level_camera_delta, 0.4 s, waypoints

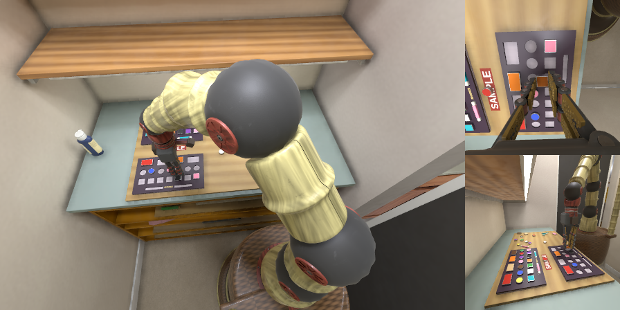R -215 706 396, 0 100 1, 12 1 -99, 24. Camera 776, 0 84 55, 100 0 0

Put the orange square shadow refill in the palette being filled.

R460508478500502501492
